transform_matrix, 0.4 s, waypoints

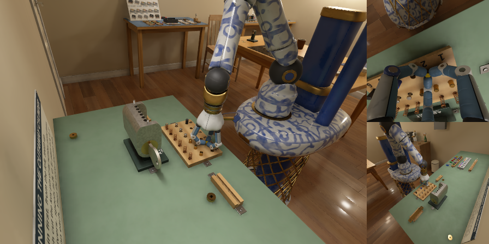R 379 4 17, -1 0 -100, 81 59 0, 6, tips 0 -11 131, 10 6 131, -10 6 132. Base. Camera 767 443 514, -44 -69 -58, -87 49 7
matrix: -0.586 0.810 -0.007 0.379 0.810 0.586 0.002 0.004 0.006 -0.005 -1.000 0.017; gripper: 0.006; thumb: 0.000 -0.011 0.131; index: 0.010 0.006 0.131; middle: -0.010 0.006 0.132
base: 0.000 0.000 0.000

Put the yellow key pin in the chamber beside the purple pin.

matrix: -0.593 0.805 -0.006 0.385 0.805 0.593 0.001 0.000 0.005 -0.004 -1.000 0.055; gripper: 0.000; thumb: 0.000 -0.005 0.127; index: 0.001 0.000 0.125; middle: -0.001 0.000 0.125
